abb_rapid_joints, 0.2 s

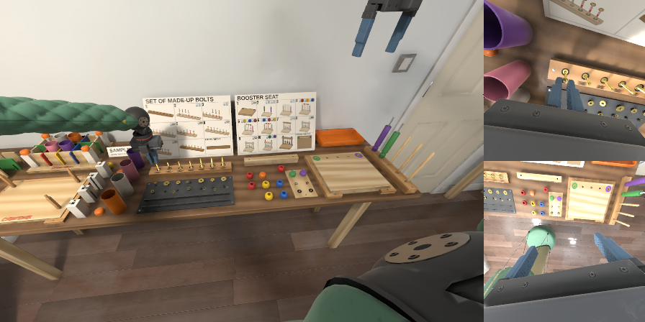R joints 21 119 0 116 124 -97 23, 490 -556 524, 0 0 -100, 0 -100 0, 110. L joints 103 24 -123 87 -75 64 -141, 861 71 74, 0 0 -100, -31 -95 0, 11. Torso joints 678. Base. Camera 139 -39 619, 69 -30 -66, -40 -92 0
T_ROB_R: MoveAbsJ [20.8,118.7,0.1,116.4,124.2,-96.6,23.2], vmax, fine, tool0;
T_ROB_R: g_MoveTo 110.0;
T_ROB_L: MoveAbsJ [103.1,23.7,-122.5,86.8,-75.4,63.8,-141.5], vmax, fine, tool0;
T_ROB_L: g_MoveTo 10.9;
Set_torso [678.1];
Set_base [0.0,0.0,0.0];

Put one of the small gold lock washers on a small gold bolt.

T_ROB_L: MoveAbsJ [102.7,23.6,-122.6,86.7,-75.7,63.5,-141.4], vmax, fine, tool0;
T_ROB_L: g_MoveTo 5.5;
Set_base [0.1,-0.1,0.0];
